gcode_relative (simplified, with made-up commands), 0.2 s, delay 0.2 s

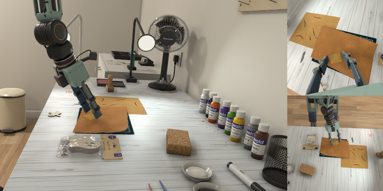R 465 159 32, 42 25 -87, 52 -86 0, 56. Camera 442 -683 322, 22 94 -26, 97 -20 10

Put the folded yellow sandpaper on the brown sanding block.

G91 G1 X-0.2 Y0.3 Z-4.8
